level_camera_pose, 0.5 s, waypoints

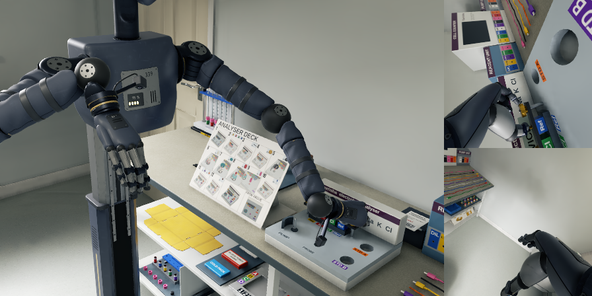R -182 435 875, 0 100 0, 65 0 -76, 96, tips 15 -12 123, 21 106 124, 4 106 125, -13 107 122, -28 104 102. L 451 782 1294, 26 53 81, -95 -1 31, 28, tips 15 -17 124, 15 -76 125, 7 -43 74, -10 -41 65, -22 -39 60. Base. Camera 894, 1 39 92, 100 -3 0
R455609469500600500565500424096t500500500i500500500m500500500r500500500l500500500 L613695573526553581405499531028t500500500i500500500m500500500r500500500l500500500 B500500500

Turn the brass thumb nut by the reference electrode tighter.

L613697573526553581405499531026t500497500i500503500
